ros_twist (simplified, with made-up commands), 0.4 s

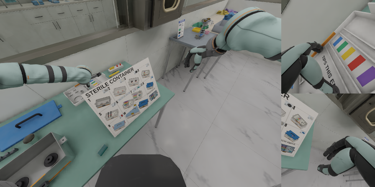R 500 -221 319, 0 0 -100, 97 26 0, 23, tips 13 21 105, 18 57 106, 4 57 106. L 580 361 94, 0 0 -100, -61 -80 0, 81, tips 8 26 92, 17 -107 92, 3 -107 93. Base. Head 0 44. Camera 142 0 580, 62 0 -78, 0 -100 0

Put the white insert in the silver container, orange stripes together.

right_twist: {linear: {x: 0.000, y: 0.000, z: 0.000}, angular: {x: 0.00, y: 0.00, z: 0.00}}
right_gripper: {position: 0.023}
right_thumb: {thumb_x: 0.000, thumb_y: 0.000, thumb_z: 0.000}
right_index: {index_x: 0.000, index_y: 0.000, index_z: 0.000}
right_middle: {middle_x: 0.000, middle_y: 0.000, middle_z: 0.000}
left_twist: {linear: {x: 0.000, y: 0.000, z: 0.079}, angular: {x: 0.00, y: 0.00, z: 0.00}}
left_gripper: {position: 0.081}
left_thumb: {thumb_x: -0.005, thumb_y: 0.001, thumb_z: -0.003}
left_index: {index_x: 0.001, index_y: -0.006, index_z: -0.007}
left_middle: {middle_x: 0.001, middle_y: -0.006, middle_z: -0.007}
cmd_vel: {linear: {x: 0.000, y: 0.000}, angular: {z: 0.000}}
head: {pan: 0.00, tilt: 0.00}
